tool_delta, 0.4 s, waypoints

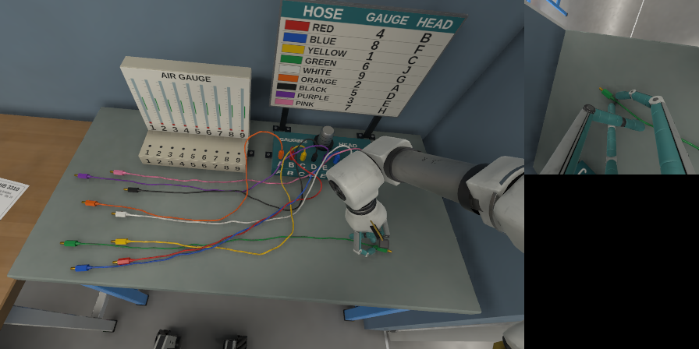R 337 654 211, 49 86 -15, -82 52 24, 43, tips 0 53 154, 13 8 200, -13 8 200. Base. Camera 692, 5 84 54, 100 -6 0

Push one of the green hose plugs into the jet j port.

R492501527500499500501t500500500i500500500m499500501 B500501500
